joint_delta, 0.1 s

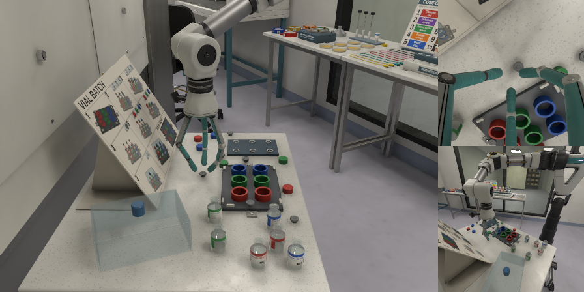R joints 87 70 -114 83 -88 63 6, 485 -453 44, 0 0 -100, -99 -12 0, 30, tips 0 -22 200, 18 11 200, -18 11 200. Torso joints 489. Base. Camera 709 395 536, -27 -85 -45, -95 31 -1

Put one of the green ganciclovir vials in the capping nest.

R530452496558481525607509t500496500i504502500m496503500 B500500500
